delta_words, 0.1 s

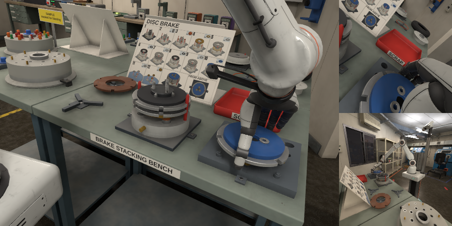R 225 330 500, 0 100 3, 45 -2 89, 136, tips 25 -25 169, 30 163 169, 5 160 172, -18 158 168, -40 154 141. Base. Camera 1264, 3 46 89, 100 -7 0

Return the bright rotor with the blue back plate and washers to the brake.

R left 1 up 35 away 2 tipaway 0t499538507i499475508m501489501r500497501l500500500 B500500500
